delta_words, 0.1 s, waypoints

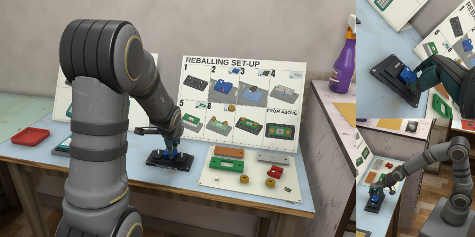R -19 470 691, -1 100 5, 26 -5 96, 16, tips 12 19 104, 12 58 105, 5 38 53. Base. Camera 504, 0 46 89, 100 1 0

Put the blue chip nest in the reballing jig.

R right 2 down 3 near 1 tipaway 1 cw 1 tipleft 1 close 16t501511497i502488497m500500501 B500500500
